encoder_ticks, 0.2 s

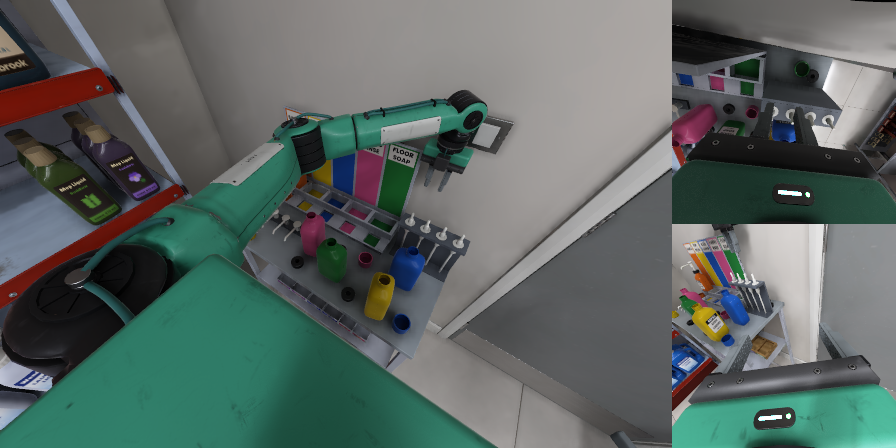R joints 106 125 -138 134 -34 16 -93, 367 -384 253, 79 54 -30, 56 -83 0, 100. L joints 82 18 -77 68 79 -97 47, 716 89 295, 1 0 -100, -2 -100 0, 30. Torso joints 712. Base. Camera 119 41 739, 54 35 -76, 55 -84 0
3249,3473,479,3572,1664,2230,987,100,2982,2250,1175,2821,2943,949,2584,30,712,0,0,2048

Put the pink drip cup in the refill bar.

3248,3473,479,3574,1663,2229,987,100,2969,2277,1176,2867,2942,950,2603,70,712,0,0,2048
